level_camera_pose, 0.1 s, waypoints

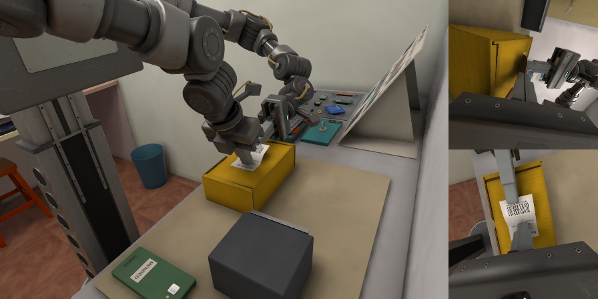R 15 315 523, 25 90 35, 82 0 -57, 0. L 45 305 577, -60 26 -76, -16 -96 -21, 0. Base. Camera 404, -5 48 88, 99 11 0
R504579381525590535582500443000 L511576394440526424484404479000 B500500500

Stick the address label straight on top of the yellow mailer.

R504580381525590534581499442000 L511576394440526425485403479012
